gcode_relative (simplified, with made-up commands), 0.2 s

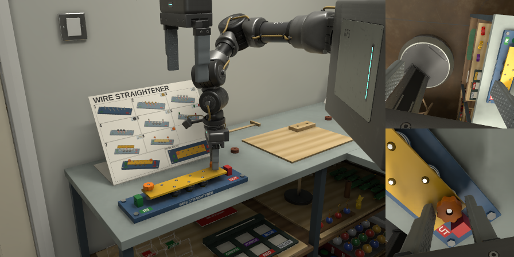R 418 -321 62, 0 0 -100, 16 -99 0, 39. L 457 107 442, 0 -1 -100, 50 -87 0, 110. Base. Camera 396 734 554, 8 -94 -33, -100 -7 -3

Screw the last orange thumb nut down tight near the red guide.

T1 G91 G1 X-0.5 Y0.6 Z-0.2 A-0.1 B0.1 C23.8 S38.6
